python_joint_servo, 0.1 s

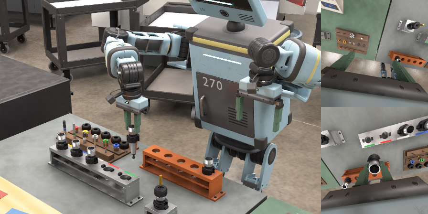R joints 114 23 -101 86 103 -86 61, 499 -104 247, -2 0 -100, 0 -100 0, 32. L joints 130 55 -96 90 -73 108 -143, 457 356 401, 0 0 -100, 0 -100 0, 110. Torso joints 503. Base. Camera 1644 998 1021, -70 -59 -40, -65 76 0
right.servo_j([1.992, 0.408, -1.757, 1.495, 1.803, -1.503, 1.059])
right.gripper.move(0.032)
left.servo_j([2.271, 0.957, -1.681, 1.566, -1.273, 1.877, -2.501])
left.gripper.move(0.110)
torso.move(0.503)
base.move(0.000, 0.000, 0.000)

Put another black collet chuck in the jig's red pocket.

right.servo_j([1.971, 0.431, -1.767, 1.372, 1.785, -1.511, 0.915])
right.gripper.move(0.000)
left.servo_j([2.275, 0.959, -1.679, 1.569, -1.272, 1.879, -2.500])
